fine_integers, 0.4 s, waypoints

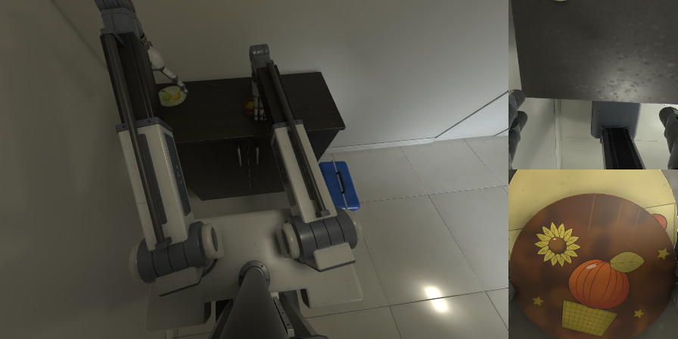R 675 -102 16, -1 0 -100, -99 11 1, 126, tips 0 -83 141, 12 83 142, -12 82 142. L 588 259 206, 0 0 -100, 0 -100 0, 126, tips 0 75 145, 12 -74 147, -12 -74 147. Camera 24 -7 635, 44 -5 -90, -11 -99 0
67483,-10239,1575,20938,-23331,-84,12610,0,-8262,14094,1151,8253,14190,-1152,8189,14213,58799,25897,20571,-31411,1,5,12610,0,7515,14544,1151,-7410,14652,-1152,-7410,14652

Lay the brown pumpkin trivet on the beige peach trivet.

67307,-10018,975,20939,-23327,-85,12610,0,-7582,14457,1152,7683,14464,-1152,7729,14466,58748,25880,20625,-31407,1,-9,12610,0,7516,14544,1151,-7410,14652,-1152,-7410,14652
